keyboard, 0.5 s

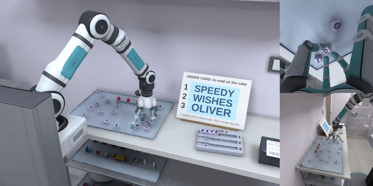R 23 823 1320, 0 100 0, 92 0 -39, 32, tips 0 -24 146, 111 -36 130, 14 19 146, -14 19 146, -113 -37 129. Base. Camera 860, -1 45 89, 100 2 0

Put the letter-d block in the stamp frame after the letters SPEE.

> a1 f13 x9 thumb 0 6 1 index -1 0 1 middle -2 -4 1 ring 3 -4 1 little 0 -1 -2
